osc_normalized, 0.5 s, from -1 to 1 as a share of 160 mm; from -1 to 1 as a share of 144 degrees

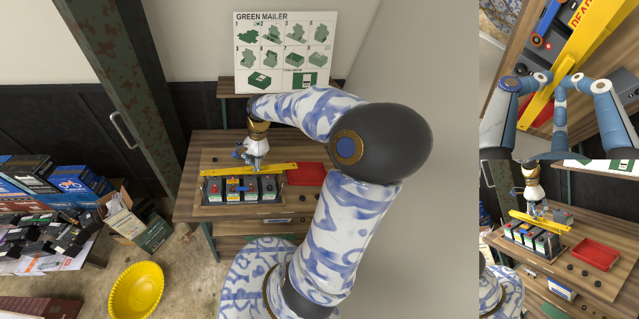R 452 75 1035, -1 0 -100, 100 9 -1, 7, tips 0 -17 146, 6 7 142, -7 7 143. Base. Camera 19 148 1549, 67 -2 -74, -4 -100 0

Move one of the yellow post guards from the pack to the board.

[0.621, -0.589, -0.003, -0.001, -0.001, 0.089, 1.00, 0.000, 0.000, 0.000, 0.000, 0.000, 0.000, 0.000, 0.000, 0.000, 0.000, 0.000, 0.000]
